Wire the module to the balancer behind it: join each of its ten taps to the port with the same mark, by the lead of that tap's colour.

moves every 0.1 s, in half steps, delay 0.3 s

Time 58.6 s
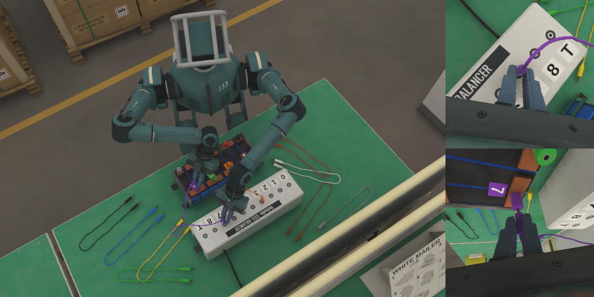C563 R462872396473581448588499453011e402812424 L489872358473582449412500547011e550814444

L500536498
R500528500
hold
hold
R500516500 L500518498
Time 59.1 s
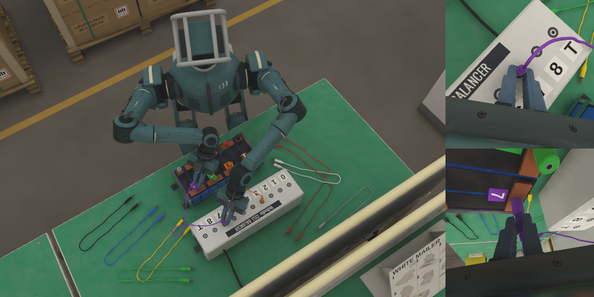C563 R462873396472580446588499453011e403812424 L489873358472581448412500547011e550814444

R500504500 L500506498
R500500500 L500500498
R500496500 L500496498
L500496498500500500500
R500496500
hold
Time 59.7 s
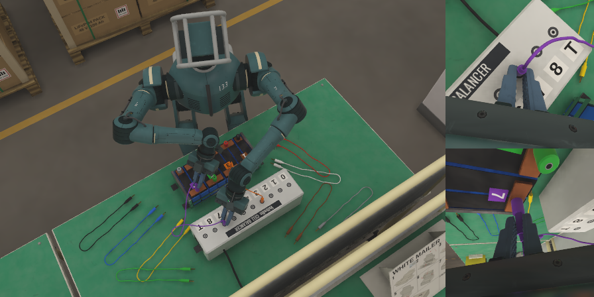C563 R462873396473581449588500453011e403812424 L489873358473582450412500547011e550815444

hold
R500496500500500500510 L500496498498500500510
hold
L500498500500500500500
hold
R503488508 L503488508
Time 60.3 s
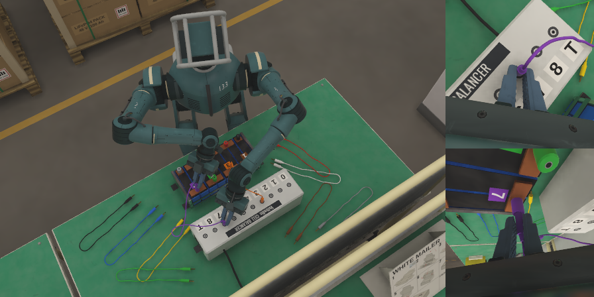C563 R462872396473582449588500453020e402812424 L489873358473582449412500547018e550814444

R512464525 L512464523
R507448541500496500500 L518436531500498500500e518456533
R488446553502488498500 L520414530498494498500e511448539
R458460559504480496524 L513410517498488496524
R430484557508474495500 L506422502498484494500
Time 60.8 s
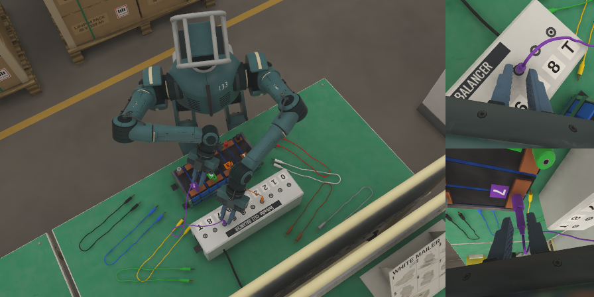C563 R463867399473582449589500454021e403809426 L491867361473582449412500547021e553809447

R416500556516472495500e379516537 L500444494500482494500
R413504562522474496500 L500462496504482496500
R415506570532476496500 L504478504508480499500
R412512574546478497500 L505492512512478499500
R421522561548482497500 L503502514512480499500
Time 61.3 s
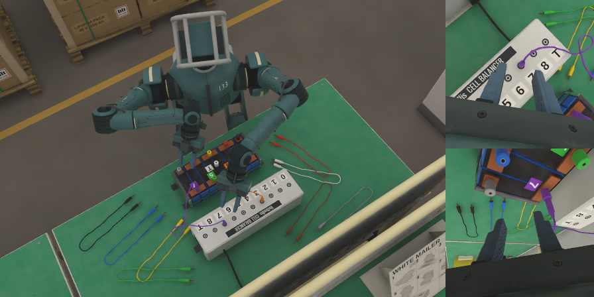C563 R447860415487587452596499473045e376810436 L493847364483582446407504535045e548800452

R439534542544486499500 L501506512510484499500
R462530521530492500500 L502506506506488500500
R485514507514498499500 L502504502
hold
R500500500
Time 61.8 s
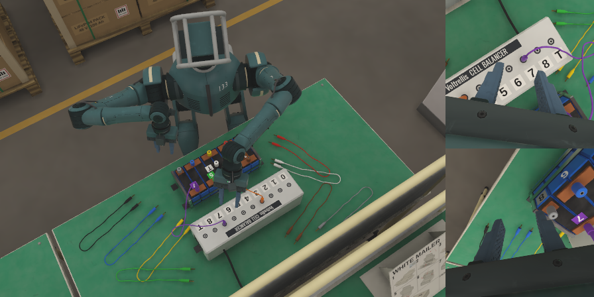C563 R428866430495599486600503491045e356824446 L494846367492587452402502519045e543798452

hold
B500500502
B500501508
B500503516
B499504524
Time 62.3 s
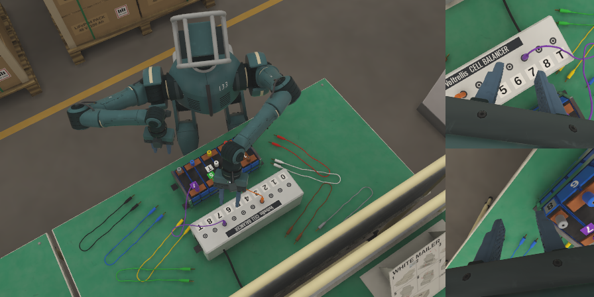C563 R427866430496599489600503491045e355824446 L494846367493588452402501517045e544798453

B499505532
B499506540
L500500500 B499508548
B499509555
B499510560
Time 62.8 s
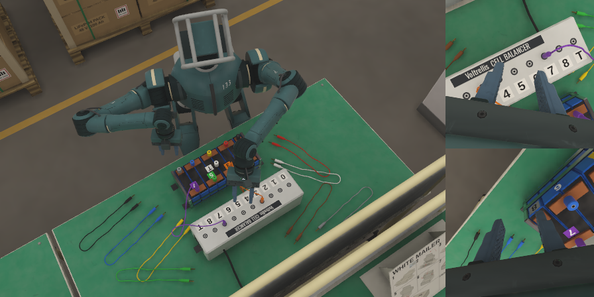C563 R438866427497599489600503501045e365824436 L511846371498588452400501507045e552798461

B499510565
B498511570
B498512574
B498512578
B498512581
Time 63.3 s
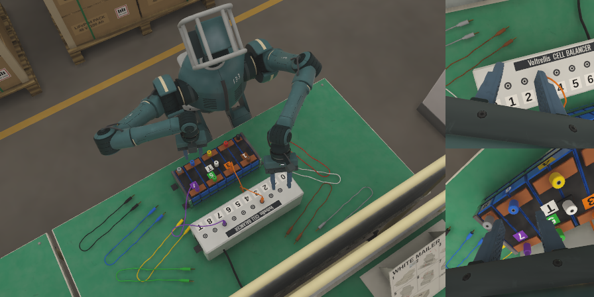C563 R464866424500599488597503525045e391824416 L548846387509588453401501484045e567798484

B498513582
B498513581
B498513580
B498513580
B498512578
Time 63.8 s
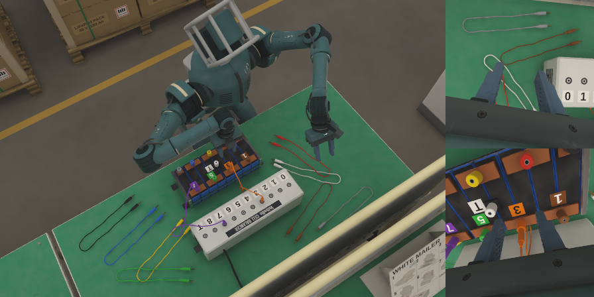C563 R498866430503599489585503553045e431824400 L590846420523588457411501455045e578798518

B498512575
B498511571
B498511567
B499510561
B499509555
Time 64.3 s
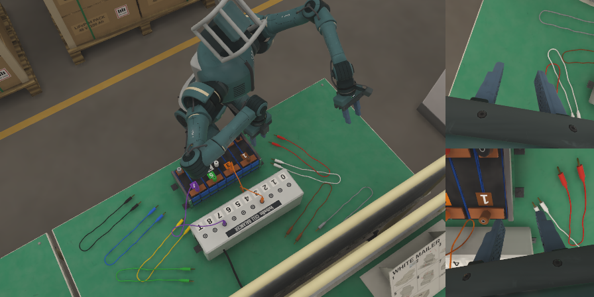C563 R527866445506599490566503575045e472824397 L618846462534588466428501431045e578798552

B499507548
B499506542
B499505534
B500504526
B500503518
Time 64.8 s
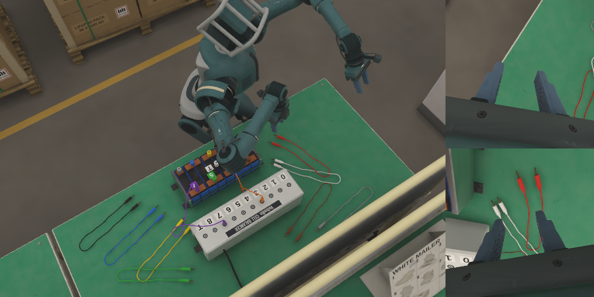C563 R544866460508599492549503587045e500824401 L629846494540588473443501418045e572798575

B500502509
hold
hold
hold
hold
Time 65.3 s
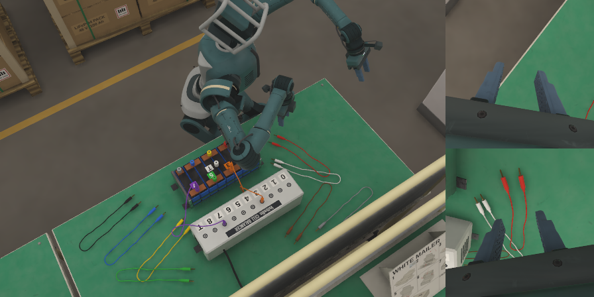C563 R548866465509599492544503590045e508824404 L632846504542588476448501415045e570798582

hold
R500496500 L500496500
R500486500e500486500 L500486500e500486500
R500470500e500470500 L500470500e500468500
R500458500e500458500 L500458500e500458500
R500450500e500454502 L500450500e500456500
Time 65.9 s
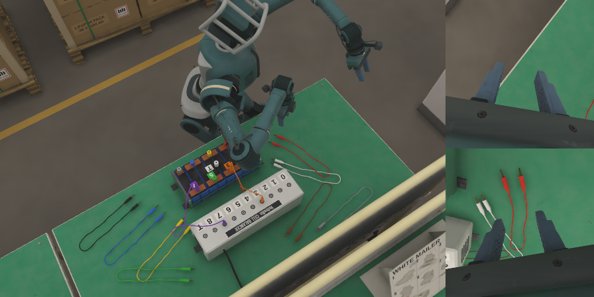C563 R548865465509599492544503590045e507823404 L632845504542588476448501415045e570797582

R500448500e500454502 L500448500e498456500
R500454500e500458500 L498454500e498458500
R500462500e500462500 L500462500e500462500
R500464500e500462500 L500464500e502462500
R500464500e500462500 L500464500e502460500
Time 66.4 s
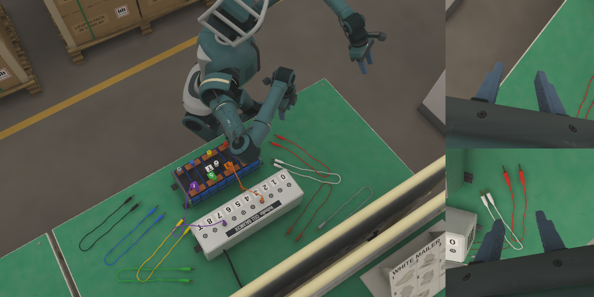C563 R548852465509599492544503590045e507811404 L631832504542588476448501415045e569785581

R500460500e500460500 L500460500e500458500
R500460500e500460500 L500460500e500460500
R500468500e500462500 L500468500e502462500
R500484500e500474498 L500484500e502472500
R500496500
